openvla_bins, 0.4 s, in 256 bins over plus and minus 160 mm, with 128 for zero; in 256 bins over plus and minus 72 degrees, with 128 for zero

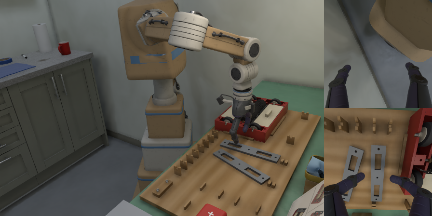R 272 98 946, 9 90 44, 61 -40 69, 55, tips 0 -38 138, 0 33 132. L 137 146 1858, 18 89 42, -83 36 -43, 126, tips 0 75 146, 0 -74 147. Base. Camera 1409, -9 -90 -43

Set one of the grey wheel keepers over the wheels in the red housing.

128 129 128 128 128 128 100 128 130 127 128 126 128 128 128 128 128 128 128 255 128 128 128 128 128 128 128 128 128
